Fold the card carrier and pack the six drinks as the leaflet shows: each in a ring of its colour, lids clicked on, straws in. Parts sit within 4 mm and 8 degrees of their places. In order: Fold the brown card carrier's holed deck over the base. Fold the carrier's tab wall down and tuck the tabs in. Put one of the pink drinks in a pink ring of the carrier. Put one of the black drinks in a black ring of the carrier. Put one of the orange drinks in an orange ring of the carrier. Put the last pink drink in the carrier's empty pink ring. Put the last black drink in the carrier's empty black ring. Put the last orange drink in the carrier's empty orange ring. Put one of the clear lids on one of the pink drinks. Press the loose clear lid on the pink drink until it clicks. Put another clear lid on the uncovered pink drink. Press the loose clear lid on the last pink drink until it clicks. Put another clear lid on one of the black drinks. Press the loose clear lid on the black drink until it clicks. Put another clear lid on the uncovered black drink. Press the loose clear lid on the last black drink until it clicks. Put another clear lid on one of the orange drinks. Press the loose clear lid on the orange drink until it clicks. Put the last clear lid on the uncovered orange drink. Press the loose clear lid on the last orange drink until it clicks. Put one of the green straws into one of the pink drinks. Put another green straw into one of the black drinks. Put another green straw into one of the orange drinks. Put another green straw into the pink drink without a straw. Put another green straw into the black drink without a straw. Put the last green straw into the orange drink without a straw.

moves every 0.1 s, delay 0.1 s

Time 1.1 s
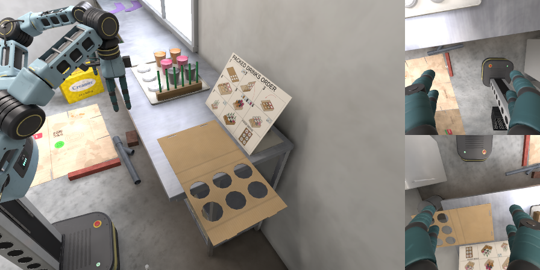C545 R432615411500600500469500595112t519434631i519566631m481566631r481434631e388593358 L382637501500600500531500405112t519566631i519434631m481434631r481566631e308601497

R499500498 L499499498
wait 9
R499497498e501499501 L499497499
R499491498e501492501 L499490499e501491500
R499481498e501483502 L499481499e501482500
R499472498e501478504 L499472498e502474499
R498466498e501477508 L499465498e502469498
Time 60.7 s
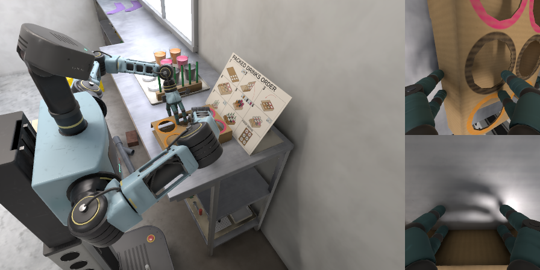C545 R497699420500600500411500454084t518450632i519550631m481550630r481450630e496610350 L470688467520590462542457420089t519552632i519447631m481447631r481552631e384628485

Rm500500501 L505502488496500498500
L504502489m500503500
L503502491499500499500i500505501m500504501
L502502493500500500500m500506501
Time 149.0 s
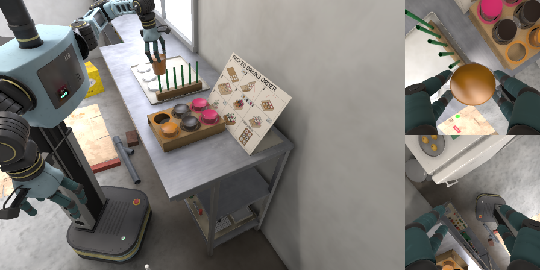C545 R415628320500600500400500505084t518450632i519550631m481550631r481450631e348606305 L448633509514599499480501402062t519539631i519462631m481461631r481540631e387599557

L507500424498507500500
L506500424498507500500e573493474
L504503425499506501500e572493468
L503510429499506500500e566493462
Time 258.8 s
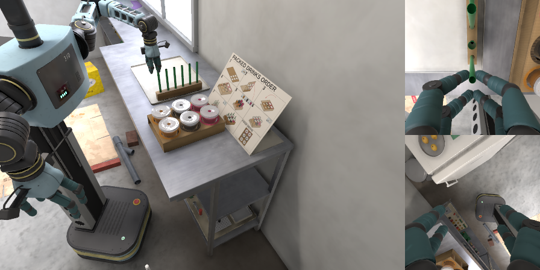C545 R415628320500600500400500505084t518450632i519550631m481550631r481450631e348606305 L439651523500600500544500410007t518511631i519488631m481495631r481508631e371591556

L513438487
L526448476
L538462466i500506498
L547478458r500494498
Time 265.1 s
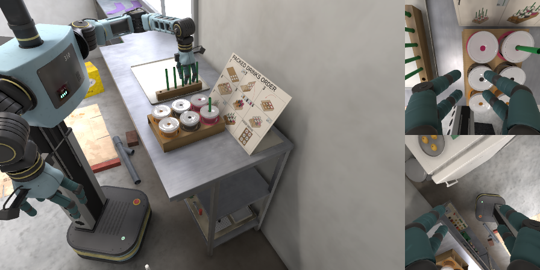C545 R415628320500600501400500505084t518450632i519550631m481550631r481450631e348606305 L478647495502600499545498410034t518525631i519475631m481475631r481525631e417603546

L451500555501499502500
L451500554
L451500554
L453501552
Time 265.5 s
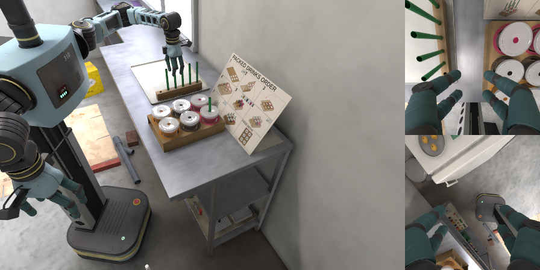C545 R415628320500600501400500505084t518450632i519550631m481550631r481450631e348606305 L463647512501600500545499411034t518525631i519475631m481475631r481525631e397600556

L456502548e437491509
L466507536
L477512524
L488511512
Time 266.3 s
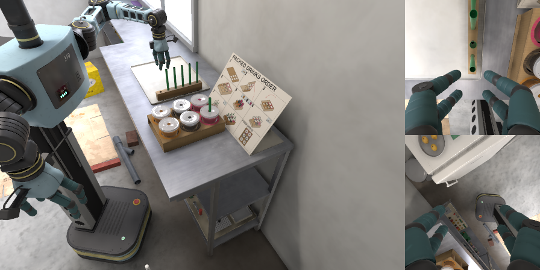C545 R415628320500600500400500505084t518450632i519550631m481550631r481450631e348606305 L449651528500600500545500411034t518525631i519475631m481475631r481525631e378597558

hold
hold
hold
L499500499
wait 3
L499509500t500496501i500506500m500506500r500494500
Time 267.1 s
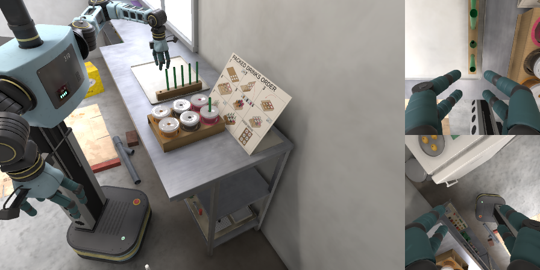C545 R415628320500600500400500505084t518450632i519550631m481550631r481450631e348606305 L449651528500600500545500411034t518525631i519475631m481475631r481525631e378597558

L499519499t500496501
L499526499t500495500i500506500r500494500
L499527500t500494500i500506500m500506500r500494500
L499520500t500493500i500506500m500506500r500494500
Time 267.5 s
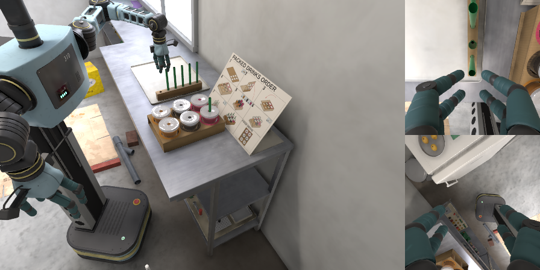C545 R415628320500600500400500505084t518450632i519550631m481550631r481450631e348606305 L449658527500600500545500411023t518520631i519481631m481481631r481518631e379597558

Lt500494500i500506500m500506500r500494500
L499504500500501499500t500494500i500506500m500506500r500494500
Lt500494500i500506500m500506500r500494500
L499500500500501500500t500494500i500506500m500506500r500494500
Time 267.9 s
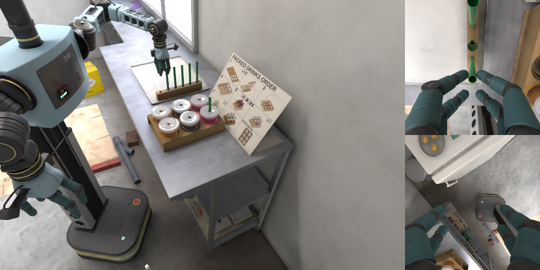C545 R415628320500600500400500505084t518450632i519550631m481550631r481450631e348606305 L449661527500600500545500411010t518512632i519487632m481488631r481512631e379597558

L499500500500501500500t500499499i500501499m500506499r500494499
Lm500506500r500494500
L499500500500501500500t500494498i500508497m500504498r500496498
L499499500500501500500t500493498i500510497m500504498r500495498
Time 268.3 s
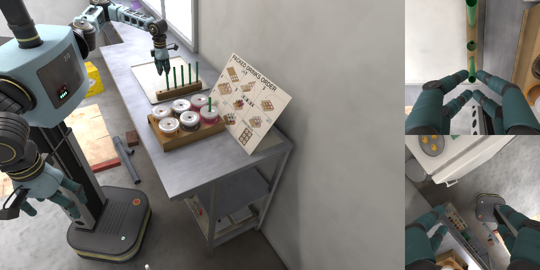C545 R415628320500600500400500505084t518450632i519550631m481550631r481450631e348606305 L449661527500600500544500410008t518512631i519487631m481493631r481507632e379597558

Lm500504497r500496497
hold
hold
L499489500i500508497
L499477500
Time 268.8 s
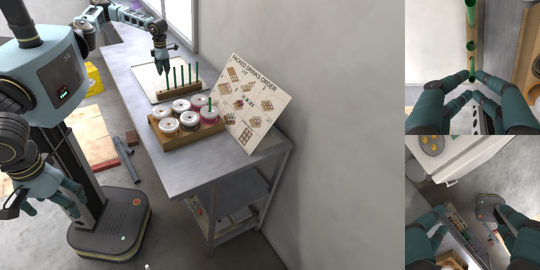C545 R415628320500600500400500505084t518450632i519550631m481550631r481450631e348606305 L449660527500600500543500410006t518510631i519489632m481494630r481506630e379597558

L499459500
L499446499
L503437490
L508437478
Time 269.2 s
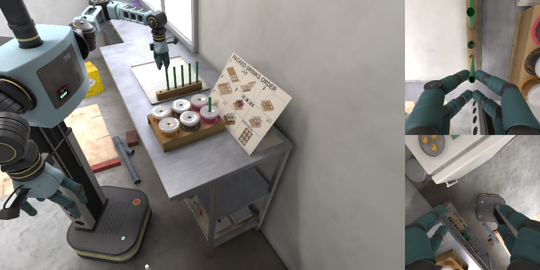C545 R415628320500600500400500505084t518450632i519550631m481550631r481450631e348606305 L449648527500600500544500410005t518510631i519489632m481494630r481506630e380596558

L515450462
L522466447
L527481437
L529491431500499500500e572507479
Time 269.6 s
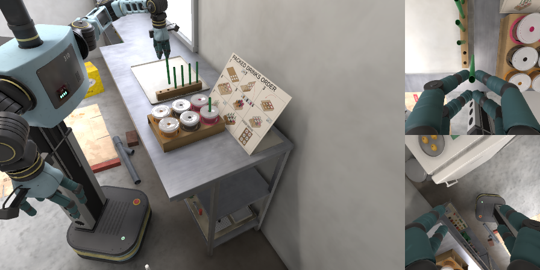C545 R415628320500600500400500505084t518450632i519550631m481550631r481450631e348606305 L454633515500600500543500410005t518510631i519489632m481494630r481506630e396598556

Re499497500 L529497430e571505472
L529499429e569504466
L529500429e566504460
Re501500500 L529499429e561500455
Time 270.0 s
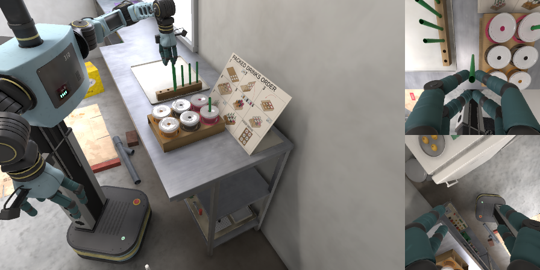C545 R415628320500600500400500505084t518450632i519550631m481550631r481450631e348606305 L464632494500600500544501410005t518510631i519489632m481494630r481506630e418600546

Re502500500 L529499429499499499500e555493451
L529500430e549491448
L528500432e543486446
L527500436e536485447
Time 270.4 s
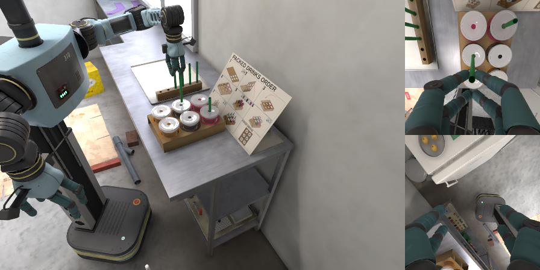C545 R415628320500600500400500506084t518450632i519550631m481550631r481450631e348606305 L474632472499600500545501411005t518510631i519489632m481494630r481506630e435598530

L522499447500499499500e527487454
L517500460e519490463
L510500476
hold
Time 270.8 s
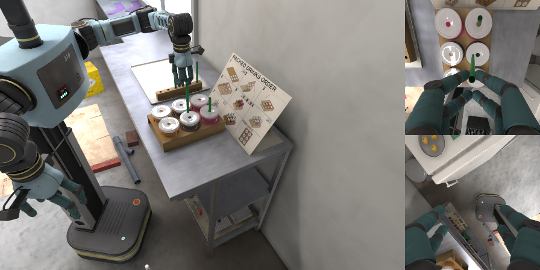C545 R415628320500600501400500505084t518450632i519550631m481550631r481450631e348607305 L481632455499600501545501411005t518510631i519489632m481494630r481506630e442594517

hold
L500500500499500499500
hold
hold
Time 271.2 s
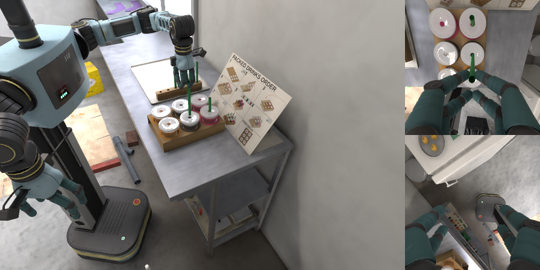C545 R415628320500600501400500505084t518450632i519550631m481550631r481450631e348607305 L481632453500600500546500411005t518510631i519489632m481494630r481506630e442594516

L498501502
L497504503
L497508503
L498512503
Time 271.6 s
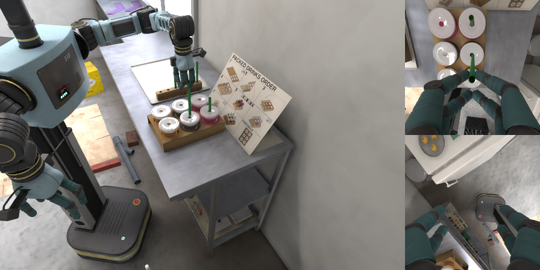C545 R415628320500600501400500505084t518450632i519550631m481550631r481450631e348607305 L481632453500600500546500411005t518510631i519489632m481494630r481506630e442595517

L499518502
L499526501
L499536501
L500545501
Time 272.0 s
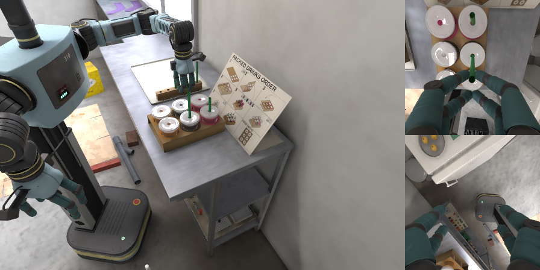C545 R415628320500600501400500505084t518450632i519550631m481550631r481450631e348607305 L481639453500600500546500411005t518510631i519489632m481494630r481506630e442598518

L500549501500500500500
L499547501
L499539501
L499530501
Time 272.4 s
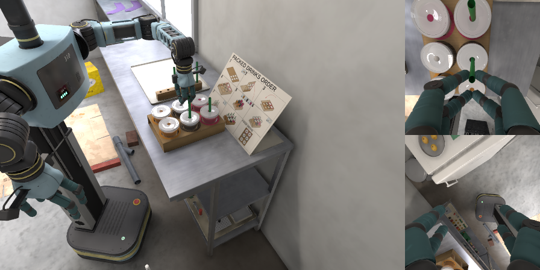C545 R415628320500600501400500505084t518450632i519550631m481550631r481450631e348607305 L481653453500600500546501411005t518510631i519489632m481494630r481506630e442604518

L499519501
hold
hold
hold
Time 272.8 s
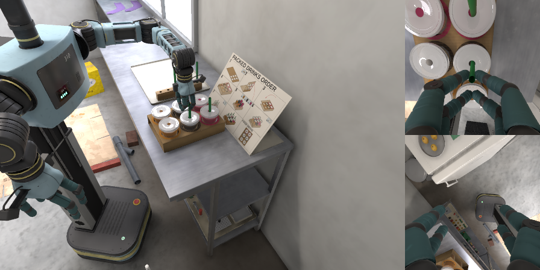C545 R415628320500600501400500505084t518450632i519550631m481550631r481450631e348607305 L481660453500600500546500411005t518510631i519489632m481494630r481506630e442606519

hold
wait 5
Lt500498499i500504498m500502499r500498499
L499499502500501500500t500501500i500501500m500501500r500501500
Lt500502500i500498500m500498500r500502500
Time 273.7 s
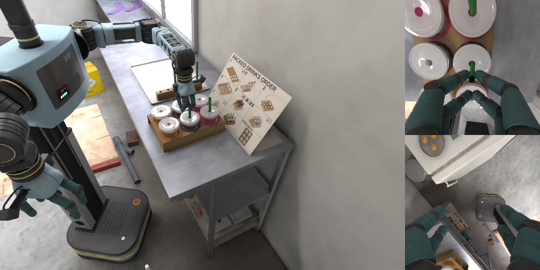C545 R415628320500600501400500505084t518450632i519550631m481550631r481450631e348607305 L481660453500600500545500411007t518511631i519488632m481493630r481507630e441606519

L499498502t500504500i500496500m500496500r500504500
L499491501500501500500t500510499i500490499m500489500r500511500
L498481502t500514499i500486499m500484500r500516500
L496469509t500510500i500490500m500486501
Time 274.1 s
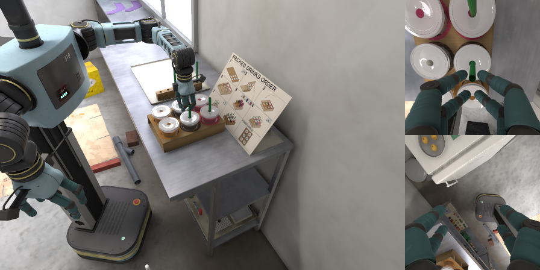C545 R415628320500600501400500505084t518450632i519550631m481550631r481450631e348607305 L482657453500600500544500410024t518520631i519480631m481485630r481516631e441605519

L493462519
L489469536i500499500r500504500
L485481551m500498500
L482492563
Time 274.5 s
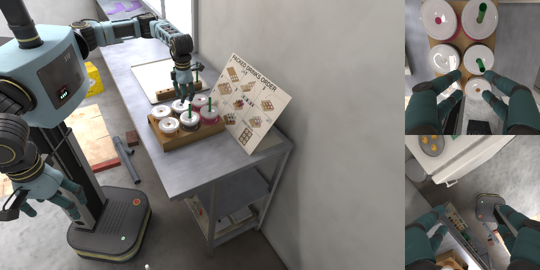C545 R415628319500600501400500505084t518450632i519550631m481550631r481450631e348607305 L479648462500600500544500410034t518525631i519475631m481476631r481524631e437601526

L480497568m500499500
L479500569500499501500
L478500569
L479500569
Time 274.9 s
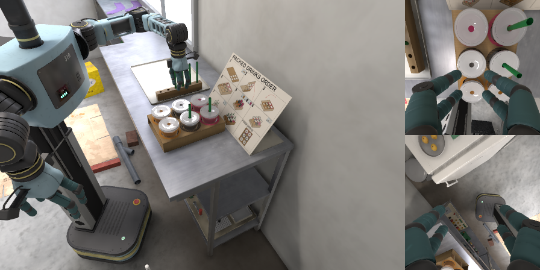C545 R415628320500600501400500505084t518450632i519550631m481550631r481450631e348607305 L473647483500600500545499411034t518525631i519475631m481475631r481525631e424601541

L479500569
L479500569
L478500569
L478500569
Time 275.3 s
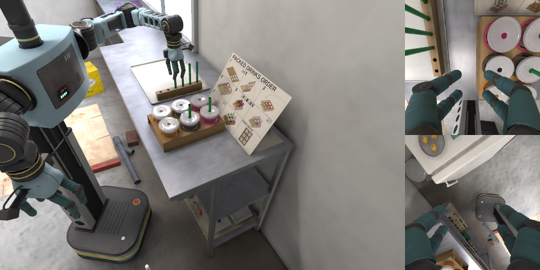C545 R415628320500600501400500505084t518450632i519550631m481550631r481450631e348607305 L467647504500600499545500411034t518525631i519475631m481475631r481525631e407601552

L479500568
L480500566501499500500
L481502560
L485507546
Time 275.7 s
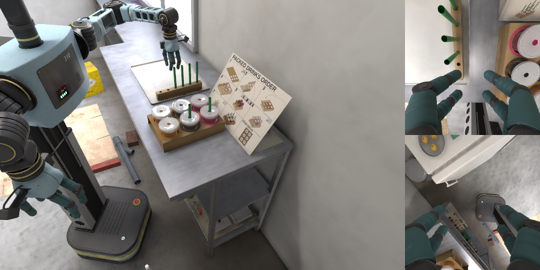C545 R415628320500600501400500505084t518450632i519550631m481550631r481450631e348606305 L461647525500600499545500411034t518525631i519475631m481475631r481525631e392599557

L490512530
L495510516
L497507507
hold
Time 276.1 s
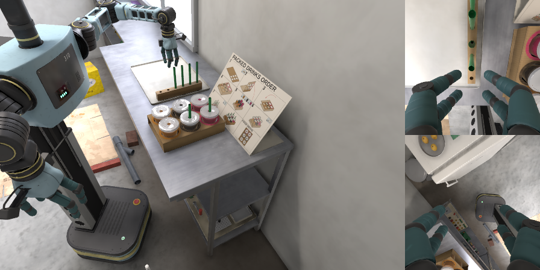C545 R415628320500600500400500505084t518450632i519550631m481550631r481450631e348606305 L459650533500600500546500411034t518525631i519475631m481475631r481525631e387599557

hold
hold
hold
hold
hold
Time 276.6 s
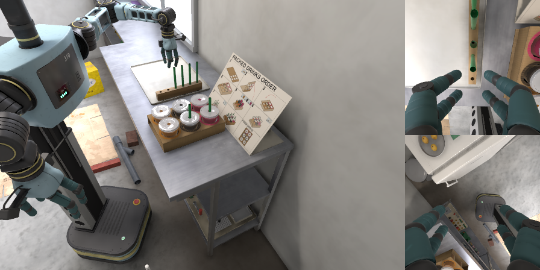C545 R415628320500600500400500505084t518450632i519550631m481550631r481450631e348606305 L459651533500600500546500411034t518525631i519475631m481475631r481525631e386599557

L499499499
L499499499
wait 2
L499510499t500494500i500505500m500505500r500496501
L499520499
L499527499t500494500i500506500m500505500
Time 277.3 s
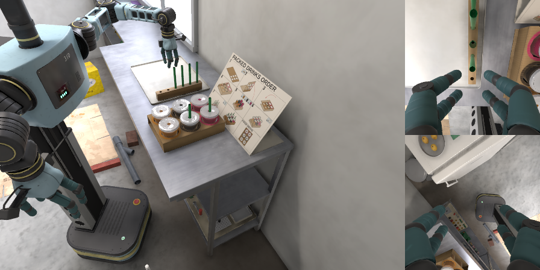C545 R415628320500600500400500505084t518450632i519550631m481550631r481450631e348606305 L459652532500600500546500411029t518522631i519477631m481477631r481523631e387599557

L499528500t500494500i500506500m500505500r500495500
L499520500t500494500i500506500m500505500r500494500
L499511500500501499500t500494500i500506500m500505500r500494500
Lt500494500i500506500m500505500r500494500
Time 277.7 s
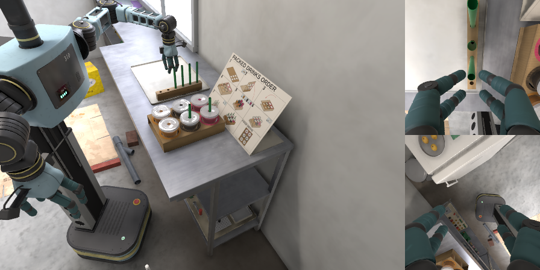C545 R415628320500600500400500505084t518450632i519550631m481550631r481450631e348606305 L459660532500600500546500411015t518515631i519484631m481483631r481518631e387599557

Lt500494500i500506500m500505500r500494500
L499500500500501500500t500499500i500501500m500505500r500494500
Lm500505500r500494500
L499500501500502500500m500505500r500494500
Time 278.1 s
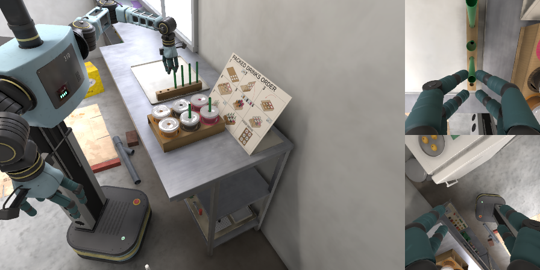C545 R415628320500600500400500505084t518450632i519550631m481550631r481450631e348606305 L459661532500600500545500410009t518512632i519486632m481488631r481511631e387599557

Lm500505500r500494500
Lm500505500
Lt500496498i500505498m500503498r500497498
Lt500495498i500507497m500504497r500496497
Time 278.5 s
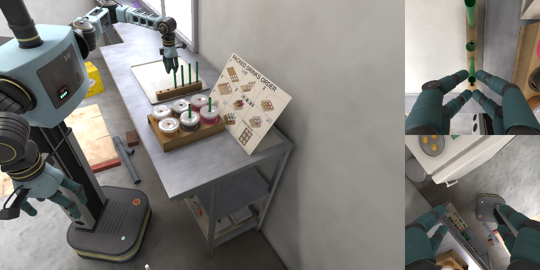C545 R415628320500600500400500505084t518450632i519550631m481550631r481450631e348606305 L459661532500600500543500410010t518512632i519486632m481493632r481506632e387599557

hold
Lm500504498r500495498
Li500506498
L499498500
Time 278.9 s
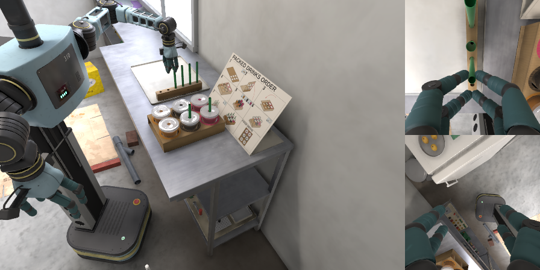C545 R415628320500600500400500505084t518450632i519550631m481550631r481450631e348606305 L459661532500600500543500410007t518511631i519488631m481493630r481506631e387599557

L498489500e499502501
L499478500e499502501
L499461499e500501500
L499447497e504500500
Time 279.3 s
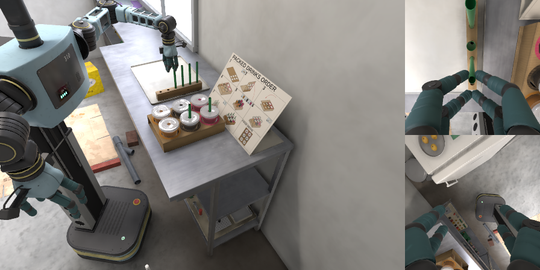C545 R415628320500600500400500505084t518450632i519550631m481550631r481450631e348607305 L459657532500600500543500410007t518510631i519488631m481493630r481505631e386599557

L499438489
L498438478
L499449461t500496499i500506498m500505498r500495498
L499464445
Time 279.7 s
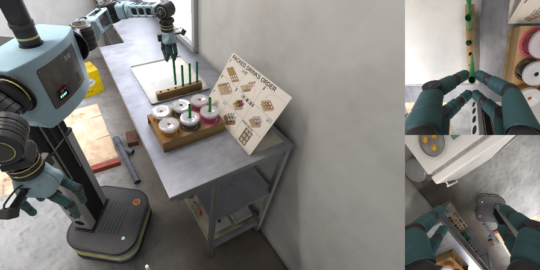C545 R415628320500600500400500505084t518450632i519550631m481550631r481450631e348606305 L459639528501600500543500410006t518510631i519488631m481493630r481505631e391599557

L499480434500499501500
L499490428
L498496426
L498499425e549497479
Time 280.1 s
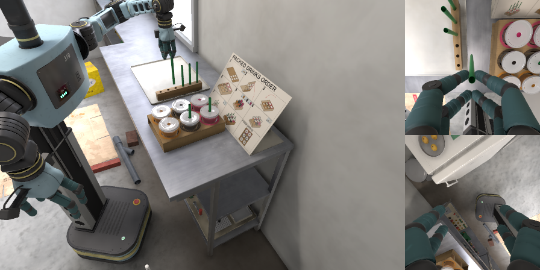C545 R415628320500600500400500505084t518450632i519550631m481550631r481450631e348606305 L459632508500600501544501410006t518510631i519488631m481493630r481505631e404598553

L498500424e551495474
L498500424
L499500424499499500500
L499500424
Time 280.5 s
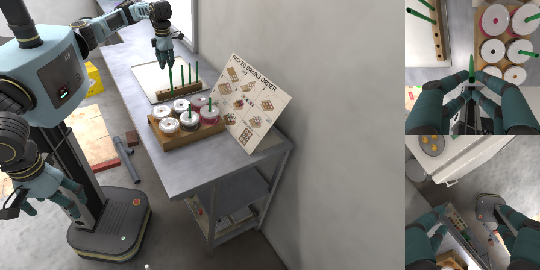C545 R415628320500600500400500505084t518450632i519550631m481550631r481450631e348607305 L459632485500600501544501410006t518510631i519488631m481493630r481505631e421597544

L499500424
L498500424
L498500426
L498501431
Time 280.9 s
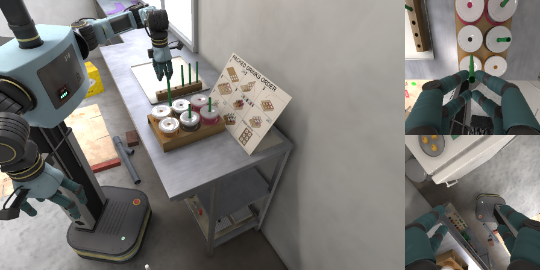C545 R415628320500600500400500505084t518450632i519550631m481550631r481450631e348607305 L459631461500600501545501411006t518510631i519488631m481493630r481505631e436596528

L498501443e526492452
L498501457499499499500e517494465
L498500474
hold
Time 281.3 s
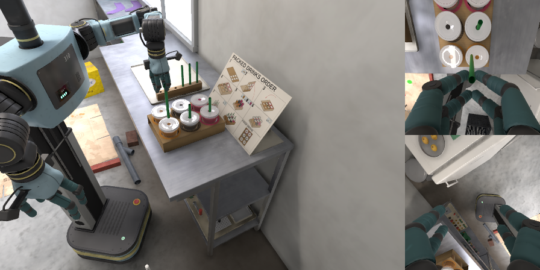C545 R415628319500600501400500505084t518450632i519550631m481550631r481450631e348607305 L459632444500600501545501411006t518510631i519488631m481493630r481505631e443594515

L499500496
L499500500499500500500
hold
hold
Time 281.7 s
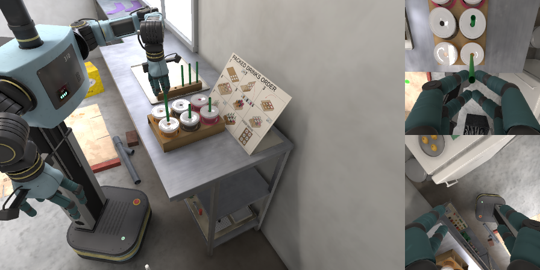C545 R415628320500600501400500505084t518450632i519550631m481550631r481450631e348607305 L459632441500600500546500411006t518510631i519488631m481493630r481505631e443593514

hold
hold
L499500502
L499500503
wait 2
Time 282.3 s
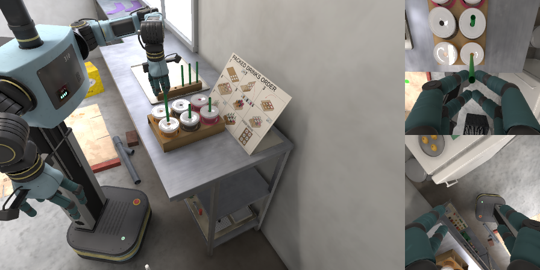C545 R415628320500600501400500505084t518450632i519550631m481550631r481450631e348607305 L459632442500600500546500411006t518510631i519488631m481493630r481505631e443594515

hold
L500501500
L500504499
L500508500
L499512500
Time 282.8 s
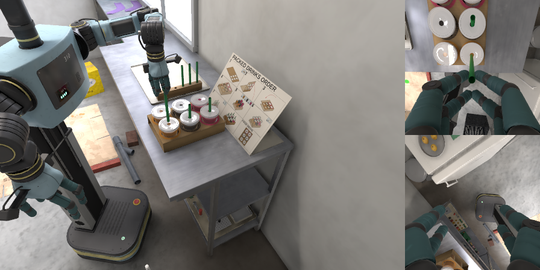C545 R415628320500600501400500505084t518450632i519550631m481550631r481450631e348607305 L459633441500600500546500411006t518510631i519488631m481493630r481505631e443594514

L499519501
L499526502
L499536502
L499545502
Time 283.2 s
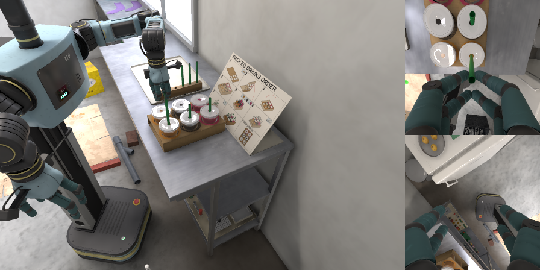C545 R415628320500600501400500505084t518450632i519550631m481550631r481450631e348607305 L459640441500600500546500411006t518510631i519488631m481493630r481505631e443597515

L499548502499500500500
L498546502
L498538502
L498530502499500499500
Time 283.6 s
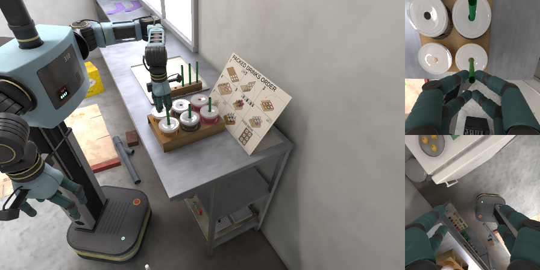C545 R415628320500600501400500505084t518450632i519550631m481550631r481450631e348607305 L459655441500600500546500411006t518510631i519488631m481493630r481505631e443604516

L499519502
hold
hold
L499501501
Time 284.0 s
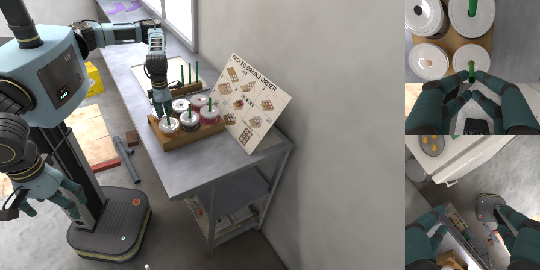C545 R415628320500600501400500505084t518450632i519550631m481550631r481450631e348607305 L459660442500600499546499411006t518510631i519488631m481493630r481505631e442606517

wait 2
Lt500498499i500503499m500502499r500498499
L499499501500501500500t500501500i500501500m500501500r500501500
Lt500502500i500498500m500498500r500502500
L499498501t500504500i500496500m500496500r500504500
